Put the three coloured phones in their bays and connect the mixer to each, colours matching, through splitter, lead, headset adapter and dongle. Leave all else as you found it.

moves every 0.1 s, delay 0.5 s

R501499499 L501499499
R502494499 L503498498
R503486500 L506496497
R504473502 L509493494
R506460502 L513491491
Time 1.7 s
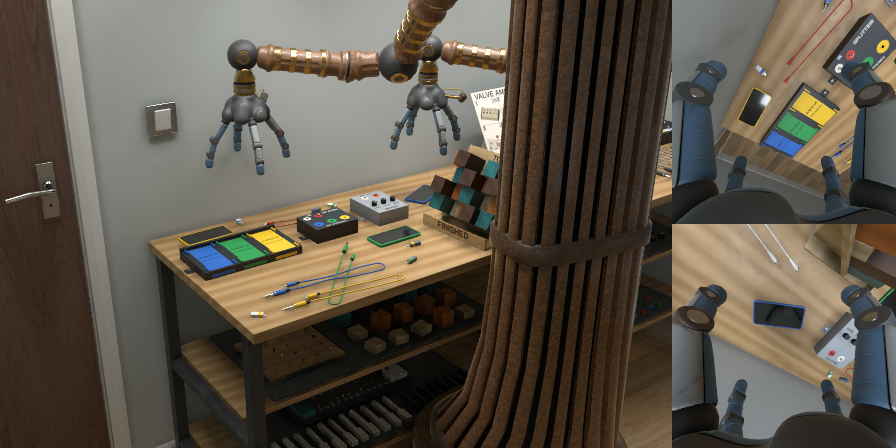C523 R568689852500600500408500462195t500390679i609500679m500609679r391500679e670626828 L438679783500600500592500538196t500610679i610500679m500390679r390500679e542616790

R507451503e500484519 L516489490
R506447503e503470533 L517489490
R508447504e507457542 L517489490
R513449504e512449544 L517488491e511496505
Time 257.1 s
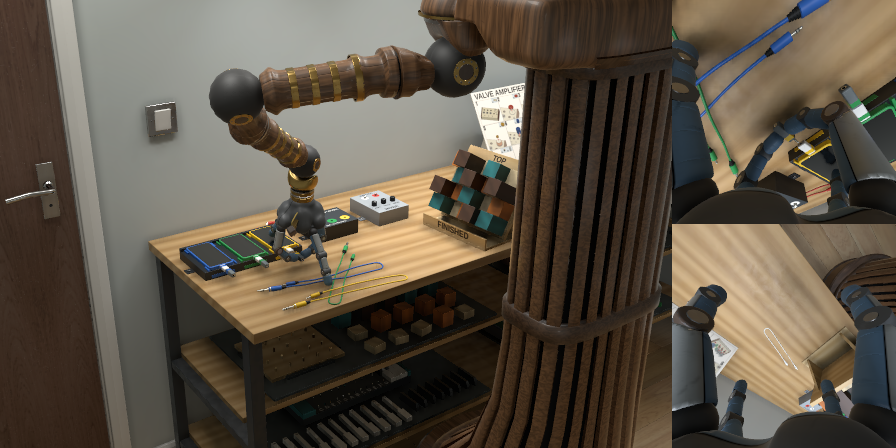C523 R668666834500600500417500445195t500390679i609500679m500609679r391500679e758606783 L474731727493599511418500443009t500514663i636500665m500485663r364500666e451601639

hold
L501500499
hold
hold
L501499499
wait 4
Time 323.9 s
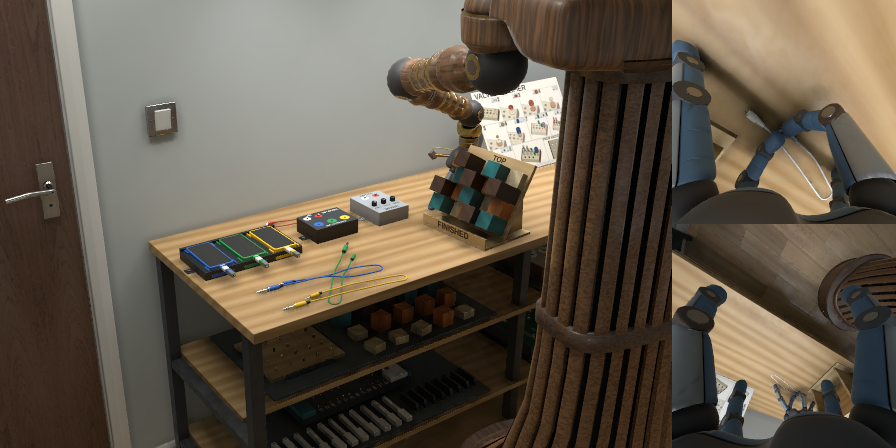C523 R721666810500600500407500462195t500390679i609500679m500609679r391500679e800605742 L600737844500600500446500584002t500510662i636500666m499488662r366500666e545622766

hold
hold
hold
hold
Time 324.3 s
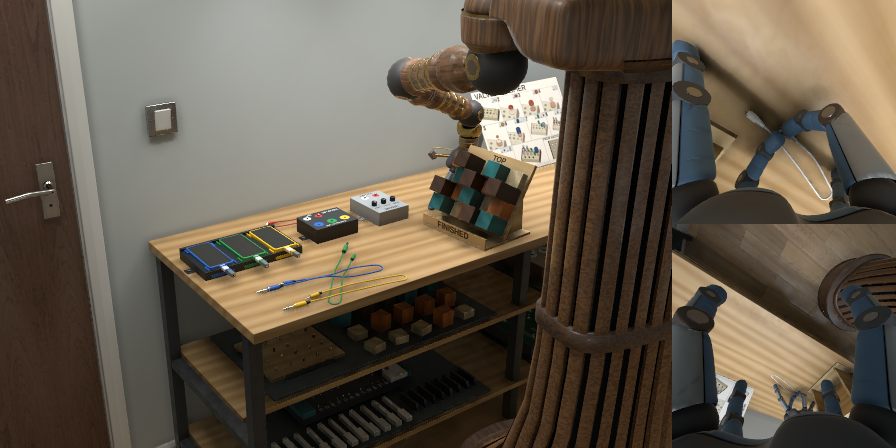C523 R721666810500600500407500462195t500390679i609500679m500609679r391500679e800605742 L600737844500600500446500584002t500510662i636500666m499488662r366500666e545622766

hold
hold
hold
hold
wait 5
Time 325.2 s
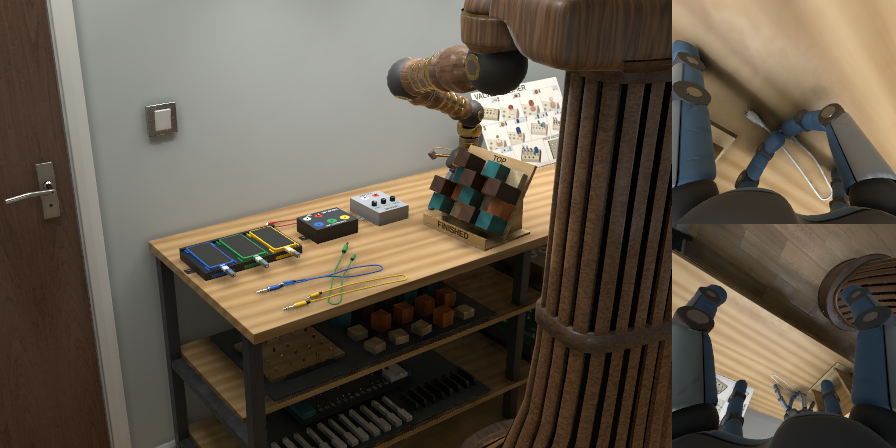C523 R721666810500600500407500462195t500390679i609500679m500609679r391500679e800605742 L600737844500600500446500584002t500510662i636500666m499488662r366500666e545622766

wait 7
L500502498
L500500498
L499496498
L499491498i494500504m501513490r507500504
L499484499r506500504
L497477500r505500503
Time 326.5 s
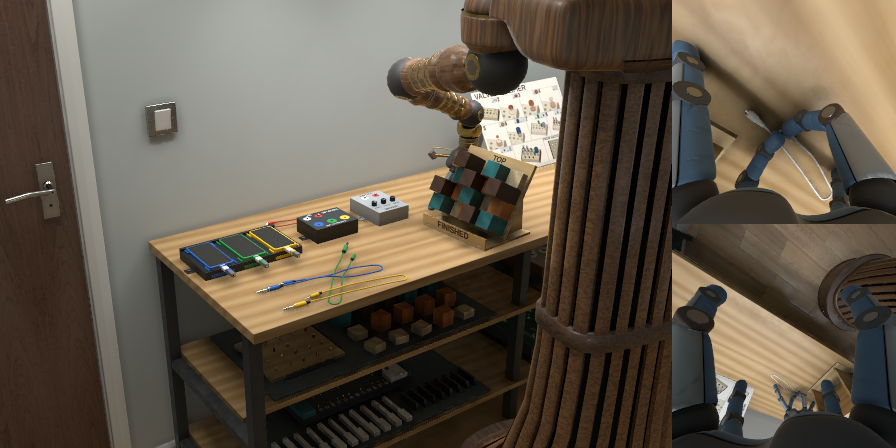C523 R721666810500600500407500462195t500390679i609500679m500609679r391500679e800605742 L600737844500600500446500584002t500510662i636500666m499488662r366500666e545622766

L494469503i498500501r505500503e495483502
L490463507i496500502m500513490r505500503e495479503
L485456511500499500500r505500503e494478503
L482453514i496500502r505500503e494478501
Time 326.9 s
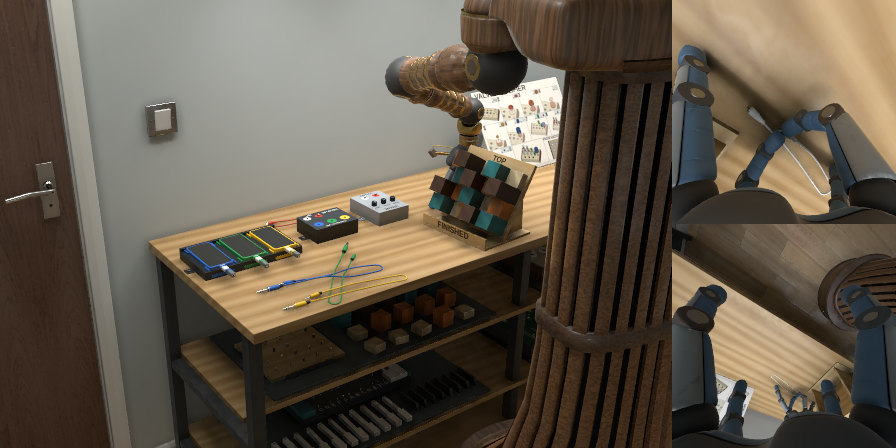C523 R721666811500600500407500462195t500390679i609500679m500609679r391500679e800605742 L600734843500600500446500584002t500510662i630500671m500488662r372500670e544621766

L481452514i496500502r505500503e496476502
L481452514500499500500i495500502r505500503e497477501
L481451514e498479501
L480451513500499500500i496500502e499478501
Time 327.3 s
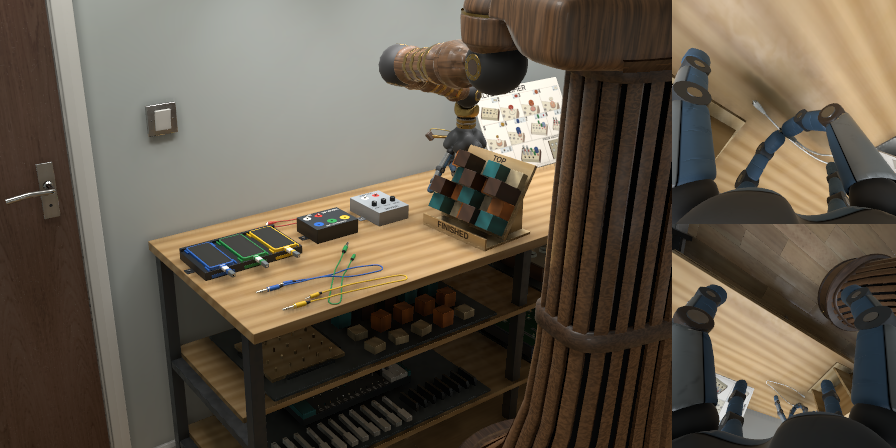C523 R721666810500600500407500462195t500390679i609500679m500609679r391500679e800605742 L597720846500600500446500584002t500510662i626500673m499488662r378500673e540613766

L479453511i496500502e500480502
L477452511500499500500e500479501
L476452510e501479501
L475452509500499500500e502478501
